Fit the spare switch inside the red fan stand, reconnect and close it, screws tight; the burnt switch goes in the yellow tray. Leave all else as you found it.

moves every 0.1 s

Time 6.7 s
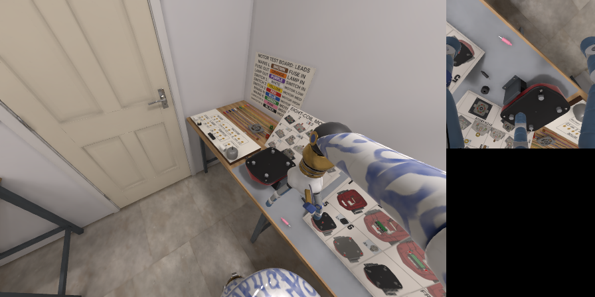C544 R556613311500600500431500572142t500418647i571541647m429541647e548530232 E546544

hold
R500498500
R500492500e500492500
R500484500e500483500
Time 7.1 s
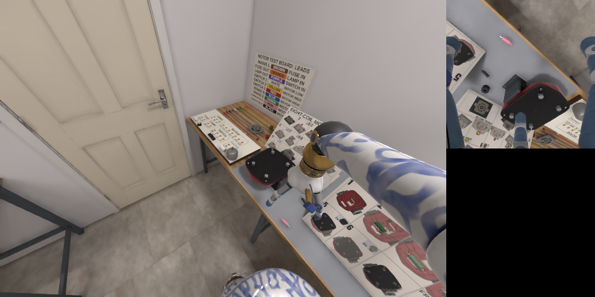C544 R556612311500600500431500572142t500418647i571541647m429541647e548532231 E546544

R500478500e500478500
R500474500e500478499
R500474500e500478499
R500476500e500479500
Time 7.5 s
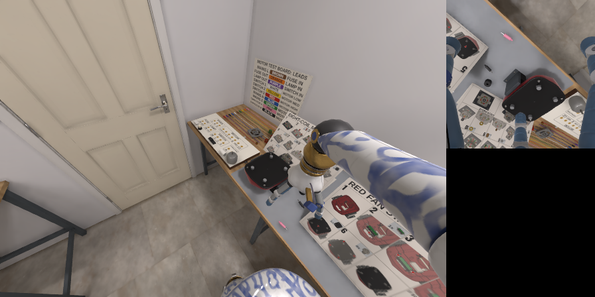C544 R556611311500600500431500572142t500418647i571541647m429541647e548532231 E546544

R500479500e500479500
R500480500e500479500
R500479500e500479500
R501479500e500479500
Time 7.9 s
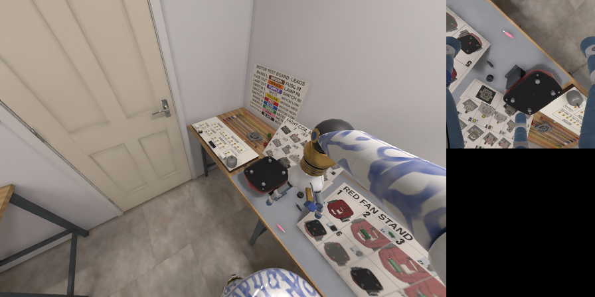C544 R556611311500600500431500572142t500418647i571541647m429541647e548532231 E546544

R500482500e500479500
R500488500e500481501
hold
hold
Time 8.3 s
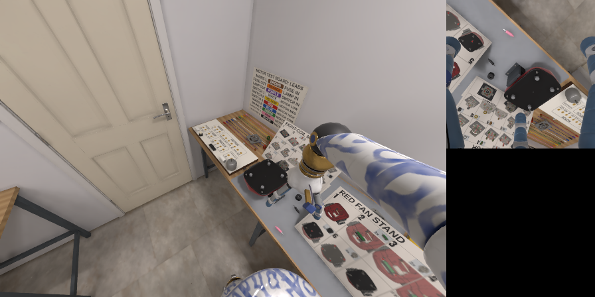C544 R556613311500600500431500572142t500418647i571541647m429541647e548530232 E546544

hold
hold
hold
E497500
E481500
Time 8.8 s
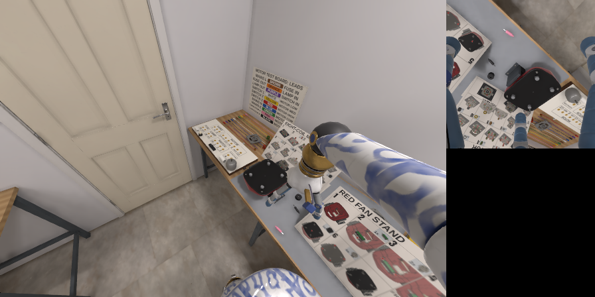C544 R555613311500600500430500572142t500418647i571541647m429541647e548530232 E546544

E453501
E419501
E389502
E367502
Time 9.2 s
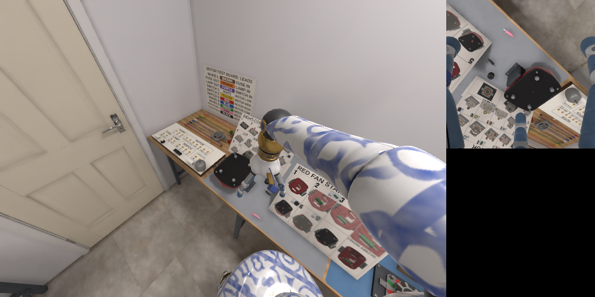C544 R524613326500600500410500543142t500418647i571541647m429541647e544530249 E526544

E358502
E363502
E380502
E409501
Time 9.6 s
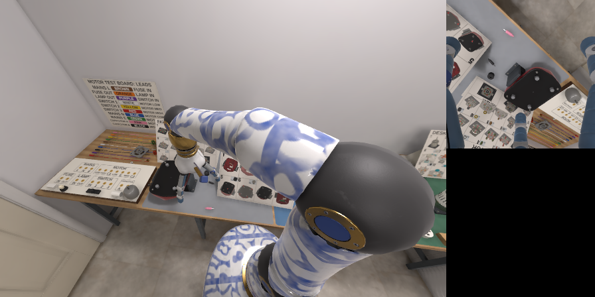C545 R468612324500600500401500487142t500418647i571541647m429541647e527530270 E493545

E445501
hold
hold
hold
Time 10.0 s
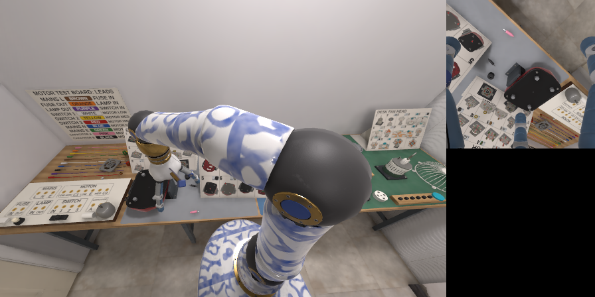C545 R456612319500600500403500474142t500418647i571541647m429541647e521530274 E485545

hold
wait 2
R507499502500502500500
R516499506500504500500
R530499511500507500500
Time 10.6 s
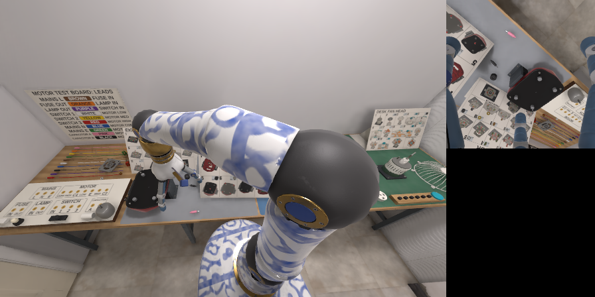C545 R459612320500600500403500477142t500418647i571541647m429541647e523530272 E485545

R542499515500510500500
R549499518500512500500
R551499519500513499500
R551499520500514499500
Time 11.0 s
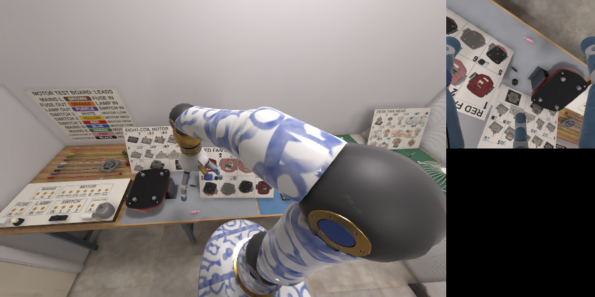C545 R479612327500600500400500494142t500418647i571541647m429541647e530530266 E485545

R552499520500513499500
R552498519500513499500
R552498520500513499500
R551499520500513499500
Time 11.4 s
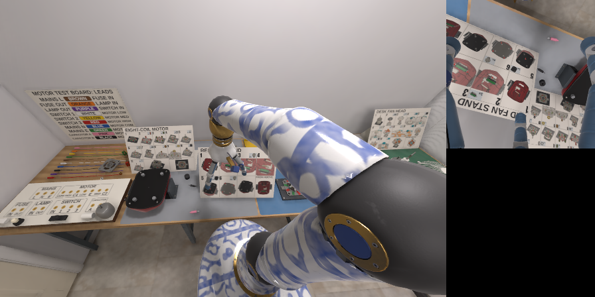C545 R501611336499600499401499513142t500418647i571541647m429541647e534530263 E485545

R552499520500514499500
R552499520501514499500
R552498520501513499500
R552498520500513499500
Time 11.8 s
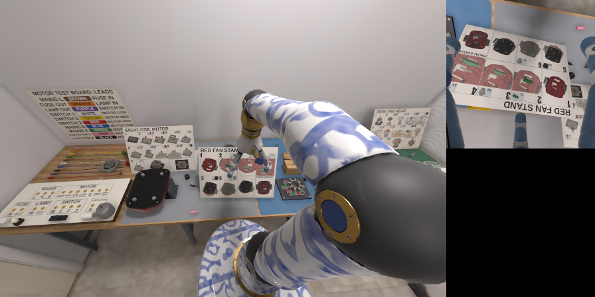C545 R523611344499600500405499533142t500418647i571541647m429541647e533530265 E485545

R552499521500513498500
R551499520500513498500
R552499520501513499500
R552498520501513499500
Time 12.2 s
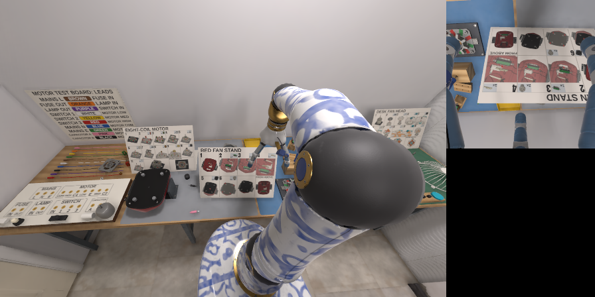C545 R546611353499600499414499550142t500418647i571541647m429541647e531530274 E485545

R552498520500513499500
R552499521500514499500
R552499521501514499500
R550499520501513499500
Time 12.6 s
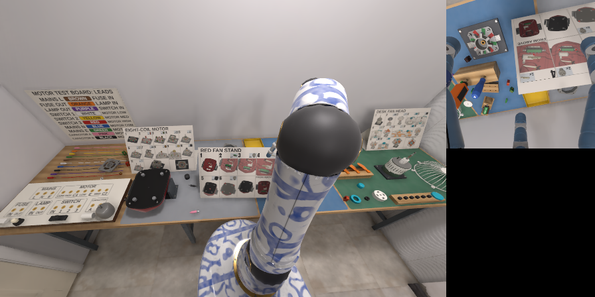C545 R565610360499600499424500565142t500418647i571541647m429541647e530533290 E485545

R546499518501511498500
R534499514500508498500
R522499509500506499500
R511500504
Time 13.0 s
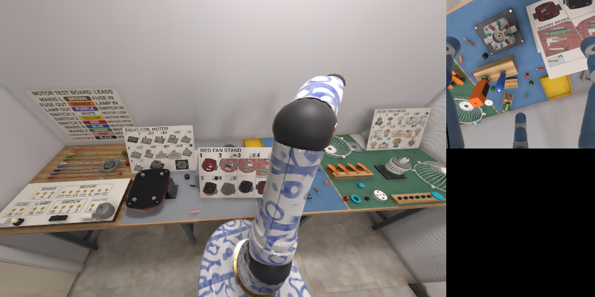C545 R583610367499600499435500576142t500418647i571541647m429541647e533537303 E485545

hold
hold
hold
B500498500
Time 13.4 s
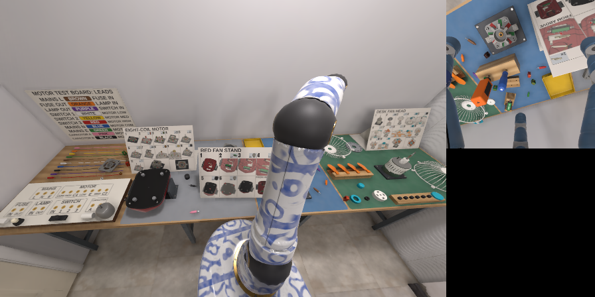C545 R584610367500600499435500576142t500418647i571541647m429541647e534537303 E485545

B500493500
B500486500
B499479500
B499472500
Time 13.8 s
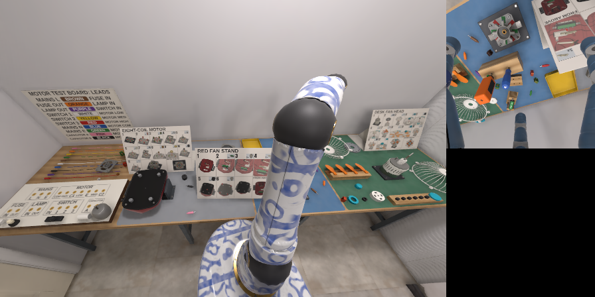C545 R584610367500600500435500576142t500418647i571541647m429541647e534537303 E485545

B499466500
B499461500
B499456500
B499451500
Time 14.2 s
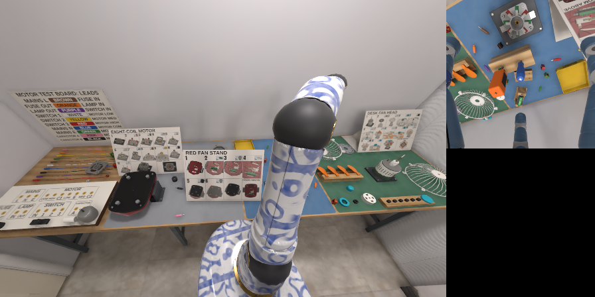C545 R584610367500600500435500576142t500418647i571541647m429541647e536537304 E485545

B498448500
B498446501
B499446501
B499447500
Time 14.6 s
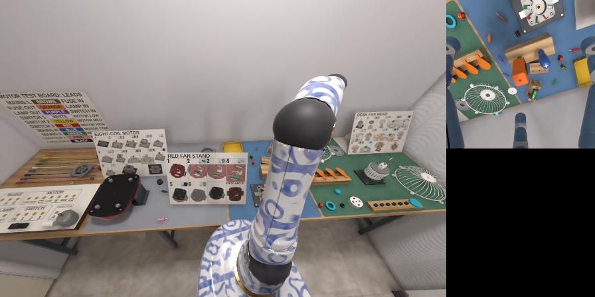C545 R584610367500600500435500576142t500418647i571541647m429541647e534537304 E485545

B499449500
B498451500
B498454500
R499499500 B499459500
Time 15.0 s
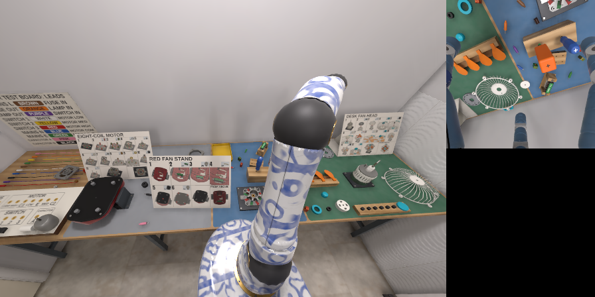C545 R584610367500600500435500576142t500418647i571541647m429541647e533537303 E485545

B500464500
B499470500
B499477500
B499484500
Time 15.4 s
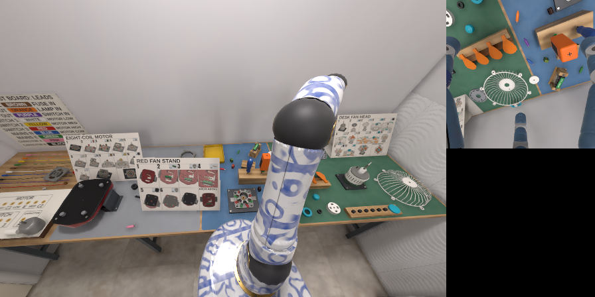C545 R584610367500600500435500576142t500418647i571541647m429541647e533537303 E485545

B500491500
hold
hold
hold
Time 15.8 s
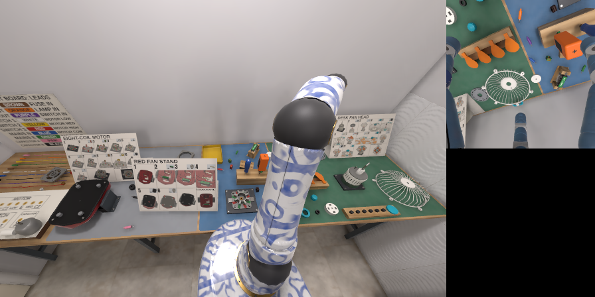C545 R584610367500600500435500576142t500418647i571541647m429541647e534537303 E485545

hold
R495504503500494500500t500503500i498499500m502499500
R488510506500486500500t500508500i493496500m507496500
R478518511500476500500t500512500i490494500m510494500
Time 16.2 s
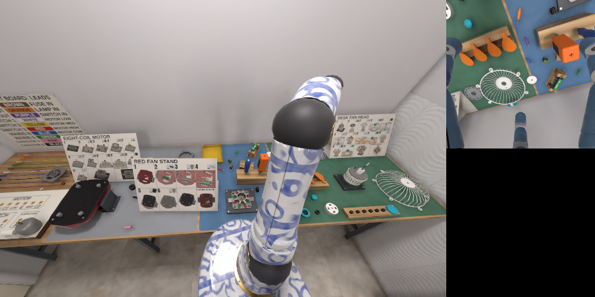C545 R581612369500600500428500569141t500422647i568539647m432539647e533537304 E485545

R469526515500466500500t500511500i491495500m510495500
R463530518500459500500t500508500i491495500m509495500
R461531519501458500500t500506500i491495500m509495500
R463530518501459500500t500505500i491495500m509494500
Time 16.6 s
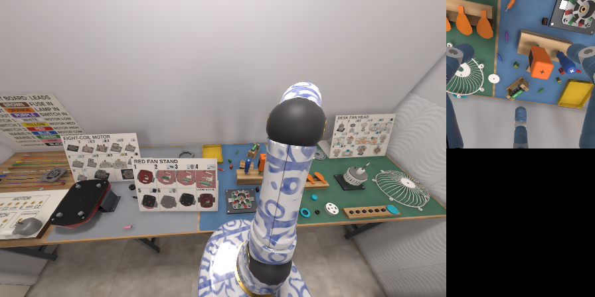C545 R567624376500600499402500520115t500434647i556533647m444533647e531538306 E485545

R466528516501462500500t500505500i491495500m509494500
R474521512501471500500t500506500i491495500m509494500
R483513507501482500500t500507500i491494500m510495500
R492506503501492500500t500508500i490494500m510495500
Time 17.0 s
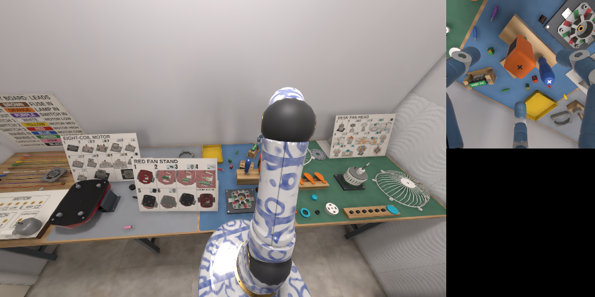C545 R555634381500600500403500476093t500441647i546527647m455526647e529540309 E485545

Rt500508500i491495500m504498500
R501500500500500501500t500508500i496498500m504497500
R501499500t500508500i497498500m503498500
R500499500500500500500t500504500
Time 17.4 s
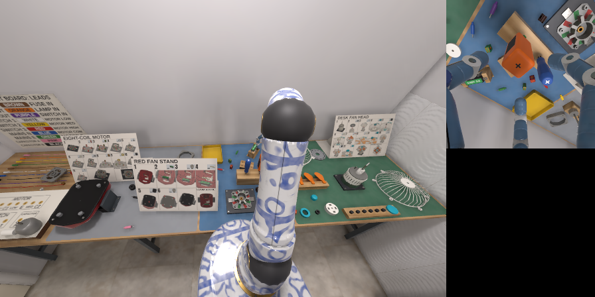C545 R555634381500600500403500474078t500450647i539522647m460523647e529540310 E485545

Rt500505500
R500500500t500501499i498499499m502499499
Rt500507499i491495498m509495498
Rt500502500i500500499m501500500
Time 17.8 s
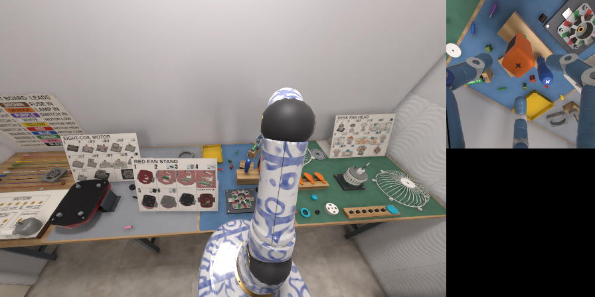C545 R555634381500600500403500474069t500455646i535520646m464521646e529540310 E485545

Rt500502500i502501500m498501500
hold
hold
hold
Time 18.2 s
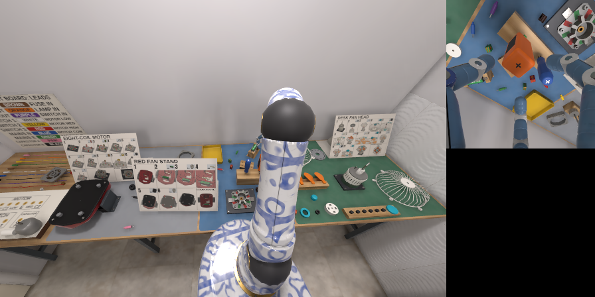C545 R555634381500600500403500474070t500457646i537521646m463521646e529540310 E485545

hold
R503499504497496502500
R508499509493490504500
R515500517488481508500
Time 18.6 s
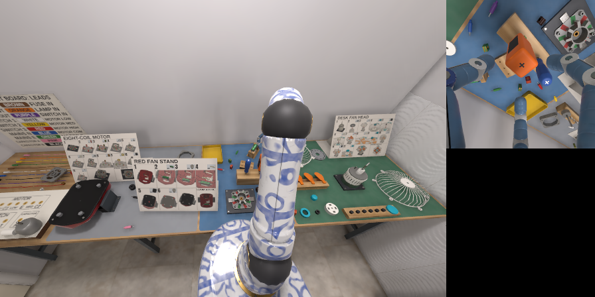C545 R557634384496600493407494464070t500457646i537521646m462521646e531543314 E485545

R519500522483474512500
R520505524482472512500
R518513521483475511500
R512528513488483508500
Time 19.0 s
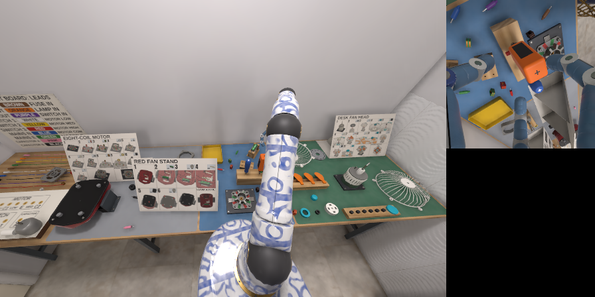C545 R564636392488594468427470439070t500457646i537521646m462521646e542565336 E485545

R507542507494491505500
R502549503
R501552501500499500500e498518510
R500553500
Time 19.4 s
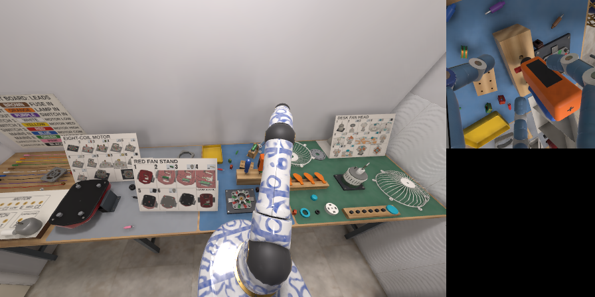C545 R565659393487591461433463435070t500457646i537521646m462521646e545578344 E485545

R500549499
R501538496
R501525494
R500513492
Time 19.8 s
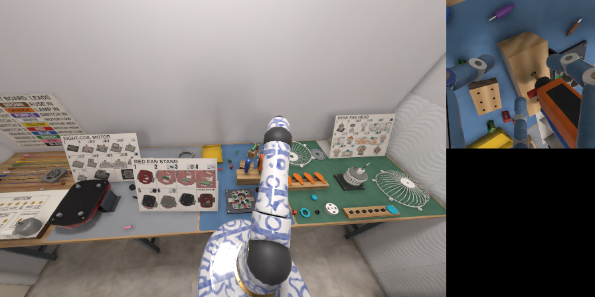C545 R565674391487591461433463435070t500457646i537521646m462521646e546584346 E485545

R500504491
R500500491
R500500492
R500500494m501500500
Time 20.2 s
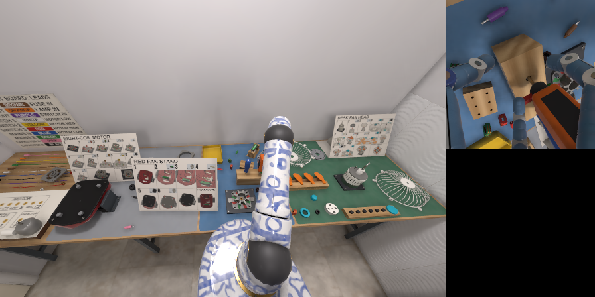C545 R565674388487591462433463435070t500457646i537521646m461520646e545580344 E485545

R500500496
R500500497m503503500
hold
R500499500m500500501
hold
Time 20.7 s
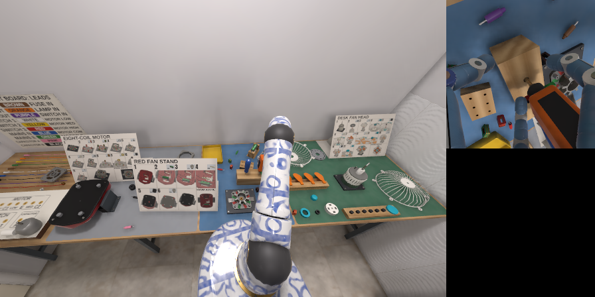C545 R565674387487591462433463435070t500457646i537521646m462522647e545579344 E485545

Rm500499500
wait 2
R500498503
R500496507
R500489512
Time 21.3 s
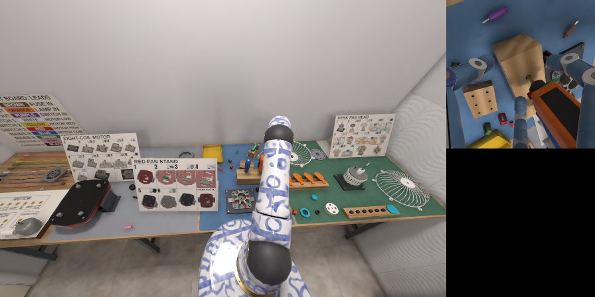C545 R566673388487591462433463435069t500457646i537521646m463521646e545580345 E485545

R500479513
R500465509
R499453504
R499447501
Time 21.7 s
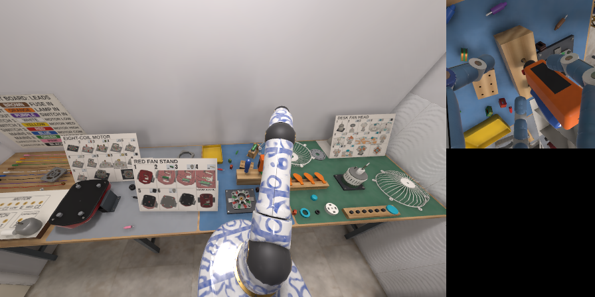C545 R565659393487592462433464435069t500457646i537521646m463521646e545578343 E485545

R500445500
R499447498500501500500
R497452496502504499500e493479488
R492466491507512495500
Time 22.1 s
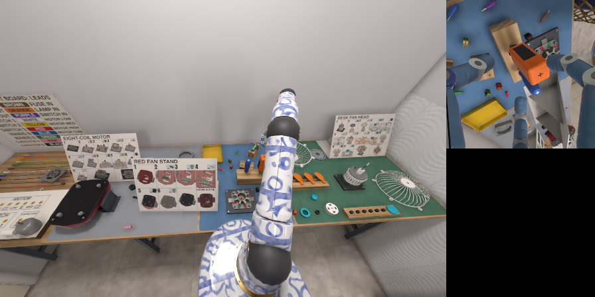C545 R564635392487593466429467437069t500457646i537521646m463521646e544569339 E485545

R485483485513520491500
R481496479517526489500
R480504477519528488500
R484506483515522490500
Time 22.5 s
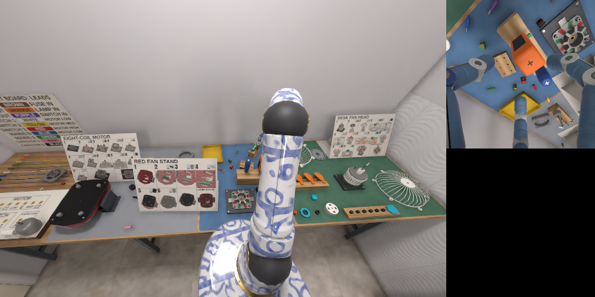C545 R558634386494599490409491460069t500457646i537521646m463521646e533546319 E485545

R489504489510514493500
R495502495505507497500
hold
hold
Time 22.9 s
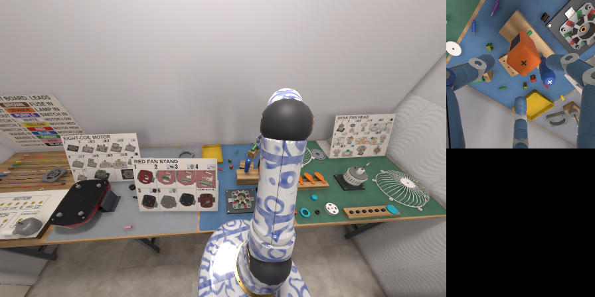C545 R555635383500600501404500472069t500457646i537521646m463521646e529541311 E485545

hold
R500505500t500502500i497499500m503499500
R500513500t500508499i489494498m511494498
R501527500t500503500i496498500m504498500
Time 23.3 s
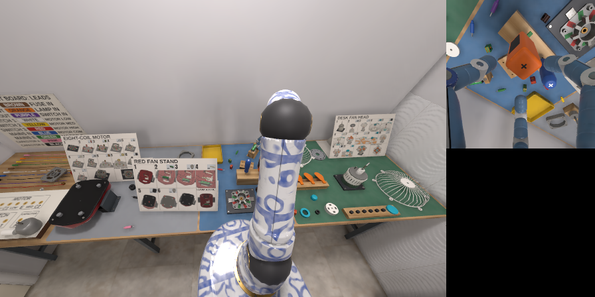C545 R555639383500600500404500472059t500461646i532519646m468518646e529541312 E485545

R501540501500501499500t500499500i501501500m498501500
R501548501t500497501i505503501m495503501
R500550500
R500543500
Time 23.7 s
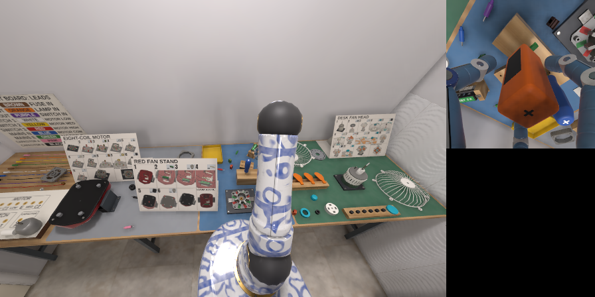C545 R555660383500600500404500473065t500459647i535520646m465520646e530547320 E485545

R500532500
R500519500e499508510
R500510500e497505505
R499504499500500500500
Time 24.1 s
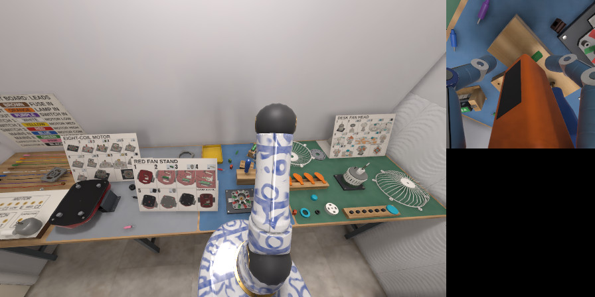C545 R555667383500600500404500473066t500459647i535521646m465521646e530551325 E485545

hold
R500499500
Rt500503500i498499500m502499500
Rt500505500i496498500m504497500
Rt500506500
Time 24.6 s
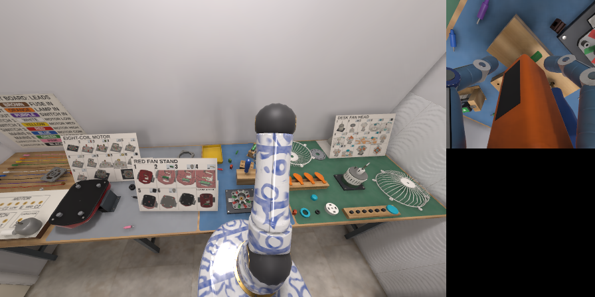C545 R555667383500600500404500473062t500461647i534520646m466520646e530551325 E485545

Rt500506500i496498500m504497500
Rt500506500i496497500m504498500
Rt500506500m504498500
Rt500506500i496498500m504498500
